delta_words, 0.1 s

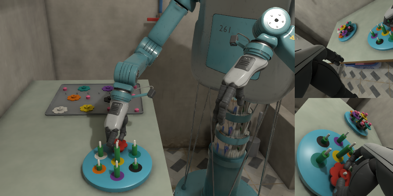R -81 475 625, 0 100 1, -37 1 -93, 13, tips 16 27 107, 17 65 108, 6 45 63. L 214 299 548, 0 100 0, 69 0 72, 96, tips 15 12 123, 21 -106 124, 4 -106 125. Base. Camera 1290, 1 44 90, 100 -2 0

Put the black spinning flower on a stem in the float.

R right 0 open 6t500496500i499506500m500499508 B500500500
